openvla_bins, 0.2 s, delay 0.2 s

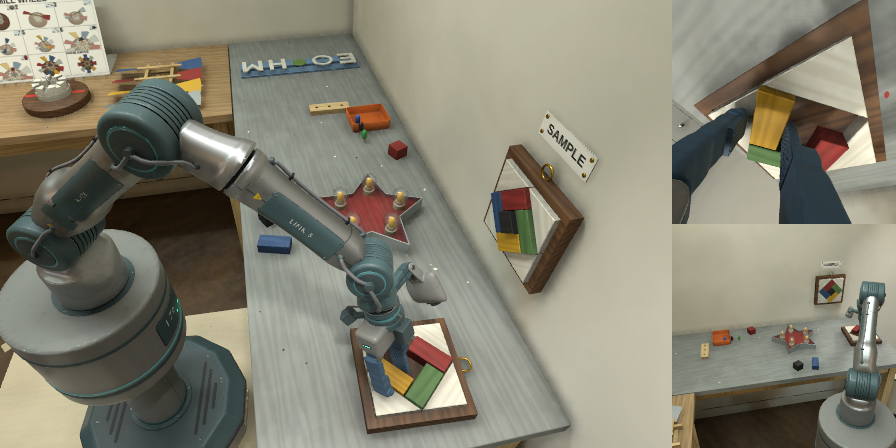R 120 270 816, 27 81 53, 60 -57 56, 45. Base. Camera 822, 0 -70 -72

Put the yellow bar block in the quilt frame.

128 123 123 128 128 128 127 128 128 128
